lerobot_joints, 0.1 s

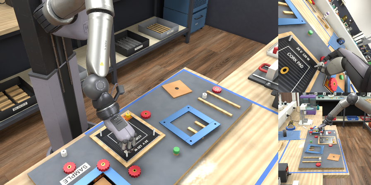R joints 126 9 -46 98 -76 33 84, 480 -461 66, 0 0 -100, 91 -40 0, 4, tips 13 28 104, 13 50 105, 6 38 53, -8 36 47. Torso joints 778. Camera 690 -921 660, -28 74 -61, 94 35 0
{"j1.pos": 125.8, "j2.pos": 9.4, "j3.pos": -46.2, "j4.pos": 97.5, "j5.pos": -76.2, "j6.pos": 33.0, "j7.pos": 84.3, "grip.pos": 5, "thumb_x.pos": 12.7, "thumb_y.pos": 27.9, "thumb_z.pos": 104.3, "index_x.pos": 13.5, "index_y.pos": 50.4, "index_z.pos": 105.1, "middle_x.pos": 5.7, "middle_y.pos": 38.1, "middle_z.pos": 52.6, "ring_x.pos": -8.2, "ring_y.pos": 35.6, "ring_z.pos": 47.1, "t1.pos": 777.7}

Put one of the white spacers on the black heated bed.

{"j1.pos": 125.0, "j2.pos": 9.9, "j3.pos": -45.7, "j4.pos": 97.3, "j5.pos": -74.7, "j6.pos": 32.9, "j7.pos": 82.9, "grip.pos": 0, "thumb_x.pos": 13.8, "thumb_y.pos": 38.8, "thumb_z.pos": 101.1, "index_x.pos": 14.9, "index_y.pos": 40.4, "index_z.pos": 101.6, "middle_x.pos": 5.7, "middle_y.pos": 38.1, "middle_z.pos": 52.5, "ring_x.pos": -8.2, "ring_y.pos": 35.6, "ring_z.pos": 47.0, "t1.pos": 777.7}
